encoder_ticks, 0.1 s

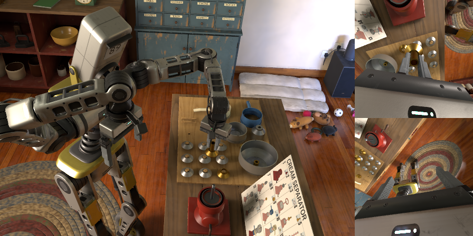R joints 158 35 -122 90 -39 105 -134, 354 -192 1330, 0 0 -100, 0 -100 0, 110. L joints 99 57 -99 110 -85 88 -32, 416 242 1027, -1 0 -100, -100 -9 1, 20. Torso joints 466. Base. Camera 840 -676 2036, -41 63 -66, 82 57 4
3845,2452,663,3075,1609,3241,523,110,3178,2692,927,3299,1080,3047,1687,20,466,0,0,2048

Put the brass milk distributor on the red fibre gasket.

3845,2452,663,3075,1609,3240,523,110,3176,2576,947,3213,1095,3055,1716,14,466,0,0,2048
